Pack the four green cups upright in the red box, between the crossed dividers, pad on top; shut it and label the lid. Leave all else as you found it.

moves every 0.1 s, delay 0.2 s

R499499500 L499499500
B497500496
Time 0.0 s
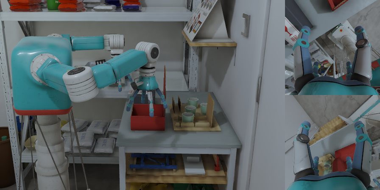C518 R501605543499600499478500598126t500427623i572500623m500572623r428500623e448567496 L466611638499600501521501402126t500573623i573500623m500427623r427500623e454568708

B488500484
B476501468
R495496498 L496497498 B466500453
R496497498 L497497498 B457500442
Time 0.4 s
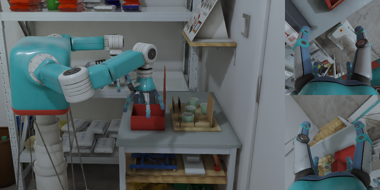C518 R496605539499600499481500598126t500427623i572500623m500572623r428500623e444567495 L463611635499600500519501402126t500573623i573500623m500427623r427500623e453568707

B451500428
B448499420
R499498500 B448498415
R500499500 B451497411
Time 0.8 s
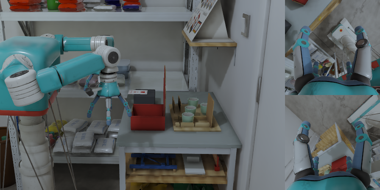C518 R457605520499600500497500600126t500427623i572500623m500572623r428500623e397567484 L440611620500600501503501400126t500573623i573500623m500427623r427500623e442568692

L500499499 B457496415
B465495424
B475493436
B487492452
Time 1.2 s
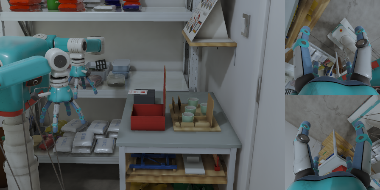C518 R424605508499600500511500599126t500427623i572500623m500572623r428500623e364567481 L422611609500600501489501401126t500573623i573500623m500427623r427500623e435568681

L501500500 B500491464
R502500500 L502500501 B515491470
R502499500 B530490470
B543490471
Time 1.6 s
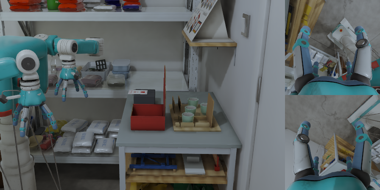C518 R405605499499600500524500597126t500427623i572500623m500572623r428500623e340567480 L415611600500600501476501403126t500573623i573500623m500427623r427500623e435568670

B552490465
B559490456
B563489452
B562488453
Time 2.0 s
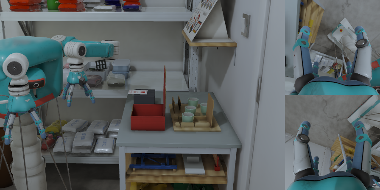C518 R402605481499600500541500591126t500427623i572500623m500572623r428500623e333567475 L431611579500600501459501409126t500573623i573500623m500427623r427500623e464568643

B558487458
B551486469
B542485482
R500499501 B530484496
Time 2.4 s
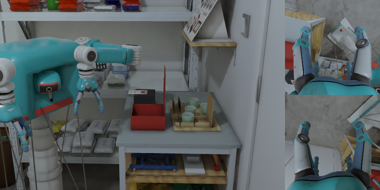C518 R398605466499600500556500583126t500427623i572500623m500572623r428500623e328567473 L443611558500600501444501417126t500573623i573500623m500427623r427500623e483568618

B516483510
hold
hold
hold
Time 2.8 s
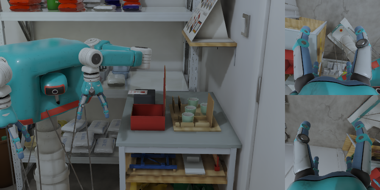C518 R402605461499600500558500581126t500427623i572500623m500572623r428500623e332567469 L449611550500600501442501419126t500573623i573500623m500427623r427500623e494568606

R499499500 L499499500
hold
hold
hold
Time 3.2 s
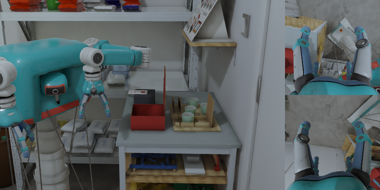C518 R402605461499600500558500581126t500427623i572500623m500572623r428500623e332567469 L449611551500600501442501419126t500573623i573500623m500427623r427500623e494568607

L507493511499504500500t500498500i498500500m500502500r502500500e510488513 B500500500
L516488524499508500500t500494502i491500503m500509503r509500503e519482526
L524483537498512500500t500497500i497500500m500503500r503500500
L530482544498513501500t500496500i496500500m500504500r504500500
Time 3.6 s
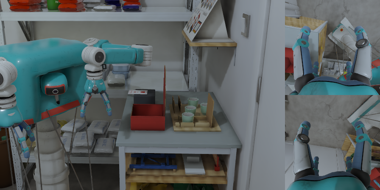C518 R402605461499600500558500581126t500427623i572500623m500572623r428500623e332567469 L451610554500600500439500421126t500572623i572500623m500428623r428500623e495566609

R500499500 L532483548498513503500
L530485550498511504500t500493499i494500499m500506499r506500499
R498498501 L529490551499509506500t500493501i493500501m500507501r507500501
L529494552499507507500t500486502i479500502m500521502r521500502
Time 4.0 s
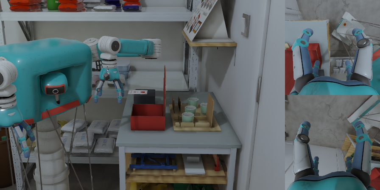C518 R402605461499600500558500581126t500427623i572500623m500572623r428500623e332567469 L464603573497600497425495434120t500567624i566500624m500434624r434500624e506563629

L528497553500506508500t500497499i497500499m500503499r503500499
L526498555500504508500t500494499i496500499m500504499r504500499
L524500555501503507500t500496498i502500498m500498498r498500498
L524502555501502505500t500493500i495500499m500505499r505500499
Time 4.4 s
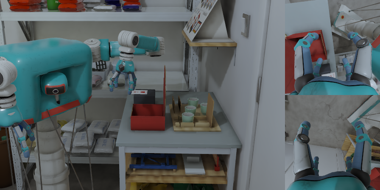C518 R402605461499600500558500581126t500427623i572500623m500572623r428500623e332567469 L477601598484599496420484442099t500557624i555500624m500445624r445500624e511566666

L524502554503501503500t500493500i497500500m500503500r503500500
L524502554504501500500i493500500m500507500r507500500
L525502553506501498500t500493500
L527501553508500497500t500493500i492500500m500508500r508500500
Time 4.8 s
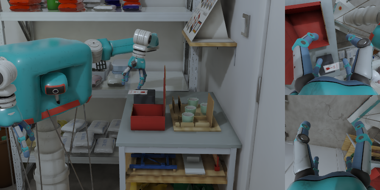C518 R402605461499600500558500581126t500427623i572500623m500572623r428500623e332567469 L488602622479598499420482443087t500549623i552500623m500448623r448500623e503564694

L530500550510498495500t500494500
L533500548511496493500t500495500i492500500m500508500r508500500
L538501543511494491500t500496500i495500500m500505500r505500500
L542504539511492489500t500495500i492500500m500508500r508500500
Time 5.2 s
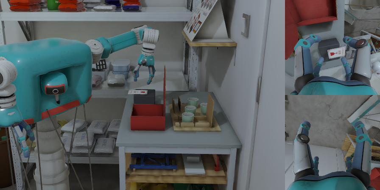C518 R402605461499600500558500581126t500427623i572500623m500572623r428500623e332567469 L499603641484598510420492440074t500542623i545500623m500455623r455500623e494557706

L546510530508489485500t500495500i495500500m500505500r505500500
L550515520505487481500t500491500i491500500m500509500r509500500
L551519507501488479500t500495500i494500500m500506500r506500500
L549523495497489479500t500491500i491500500m500509500r509500500e510513493
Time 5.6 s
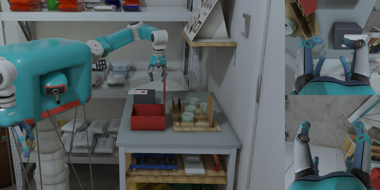C518 R402605461499600500558500581126t500427623i572500623m500572623r428500623e332567469 L518606657499598522430515430061t500537623i538500624m500462624r462500624e488553711

R500499500 L544525481493492482500
L539525469491496486500t500494500i491500500m500509500r509500500
L530524457490499492500t500494500i494500500m500506500r506500500
L521522450490501499500t500494500i494500500m500506500r506500500
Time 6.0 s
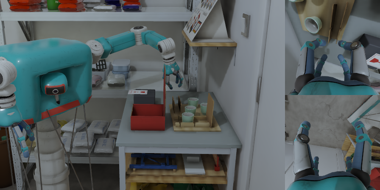C518 R402605461499600500558500581126t500427623i572500623m500572623r428500623e332567469 L541618651524595517447528420042t500527623i529500624m500471624r471500624e494562707

L513517445491501506500t500496499i495500498m500506498r506500498
L508513445493499511500t500490495i484500493m500516493r516500493
L504508454495498511500t500499500i497500500m500503500r503500500
L501504467496499508500t500495499i493500498m500507498r507500498
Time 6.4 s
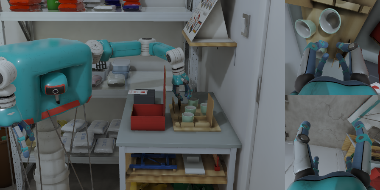C518 R402605461499600500558500581126t500427623i572500623m500572623r428500623e332567469 L548627629518598505447514417027t500520622i521500622m500480622r480500622e505575690

L499501483498500505500t500492497i489500495m500510495r510500495
L499499494t500502501i504500502m500496502r496500502
hold
hold
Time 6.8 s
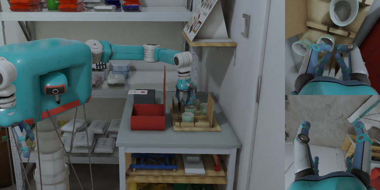C518 R402605461499600500558500581126t500427623i572500623m500572623r428500623e332567469 L548628619509600503446507416011t500513620i511500619m500489619r489500619e508578681

hold
hold
L499498502
hold
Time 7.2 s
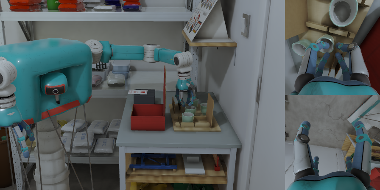C518 R402605461499600500558500581126t500427623i572500623m500572623r428500623e332567469 L548628619509600503446507416027t500520623i520500623m500480623r480500623e508578681

hold
hold
L500504500
L500509501
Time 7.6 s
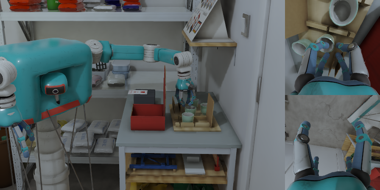C518 R402605461499600500558500581126t500427623i572500623m500572623r428500623e332567469 L548628620509600503446507416028t500521623i521500623m500480623r480500623e508578682

L500512501
L500510500
L499505500
L499501500
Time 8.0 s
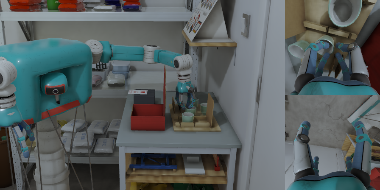C518 R402605461499600500558500581126t500427623i572500623m500572623r428500623e332567469 L548633620509600503446507416028t500521623i521500623m500480623r480500623e508580682

hold
Lt500496500i495500500m500505500r505500500
Lt500495500
Li494500500m500505500r506500500
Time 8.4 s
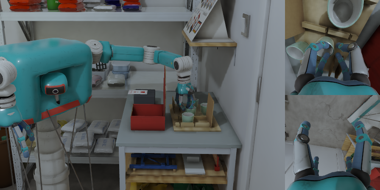C518 R402605461499600500558500581126t500427623i572500623m500572623r428500623e332567469 L548633619509600503446507416027t500520623i520500623m500480623r480500623e508581682

Lt500495500i494500500m500506500r506500500
Lt500495500i494500500m500506500r506500500
Li494500499m500506499r506500499
Lt500495500i494500499m500506499r506500499
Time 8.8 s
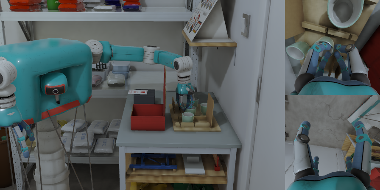C518 R402605461499600500558500581126t500427623i572500623m500572623r428500623e332567469 L548633619509600503446507416014t500514623i514500624m500486624r487500624e508581682

Lt500495500i494500500m500506500r506500500
Lt500498500m500505500r501500500
Lt500501500i494500500m500501500
Lt500494497i491500495m500509495r510500495
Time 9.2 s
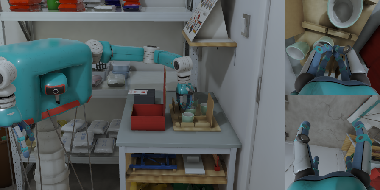C518 R402605461499600500558500581126t500427623i572500623m500572623r428500623e332567469 L548633619509600502446507416007t500511624i509500624m500491624r490500624e508581682

Lt500482490i477500484m500523484r525500484
Lt500473481i467500470m500534471r536500470
Lt500472478i465500466m500536466r537500465
Li466500467r536500467
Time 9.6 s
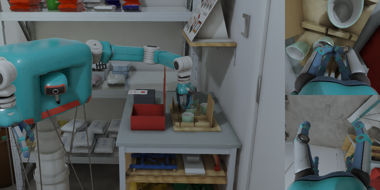C518 R402605461499600500558500581126t500427623i572500623m500572623r428500623e332567469 L548633619509600503446507416003t500509623i506500623m500493623r492500623e508581682

hold
hold
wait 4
L499491503496501497500
L499484509494504494500
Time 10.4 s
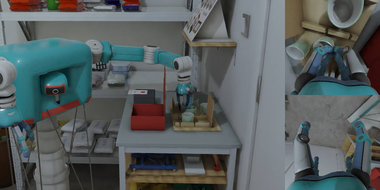C518 R402605461499600500558500581126t500427623i572500623m500572623r428500623e332567469 L548633619509600503446507416002t500508623i506500623m500493623r493500623e508581682

L499480525493508489500
L497479539494512485500
L490475548501512488500
L484471549508510494500
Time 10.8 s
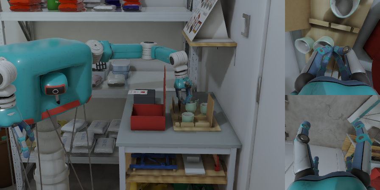C518 R402605461499600500558500581126t500427623i572500623m500572623r428500623e332567469 L548626629524597492439508422002t500508623i506500623m500493623r493500623e501574698

R500499500 L477471546512508502500
L470474543514508509500
L462479535514510517500
L456483524512513522500
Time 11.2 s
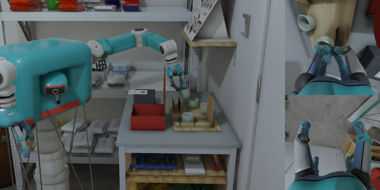C518 R402605461499600500558500581126t500427623i572500623m500572623r428500623e332567469 L539615649523597503428519433002t500508623i506500623m500493623r493500623e490558710

L452489508509518523500
L450494493506522522500
L452499477502526517500
L458502464499527511500
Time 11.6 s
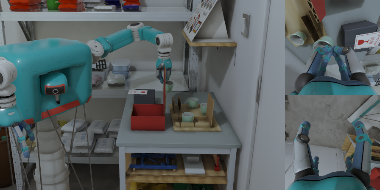C518 R402605461499600500558500581126t500427623i572500623m500572623r428500623e332567469 L518610653494599514410501456002t500508623i506500623m500493623r493500623e489555711

L468505454495524505500e526523472
L479505447492519500500
L488505443490514495500
L495505442490511493500m499535467
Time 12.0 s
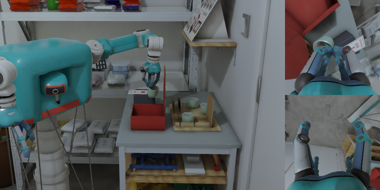C518 R402605461499600500558500581126t500427623i572500623m500572623r428500623e332567469 L504612634490599511401491490002t500508623i506500623m500493623r493500623e499565700

L502504442490506492500m499535467
L506504445491502492500m499535467
L508504456492500493500t499474479m499535467
L507502469494499495500t499474479m499535467
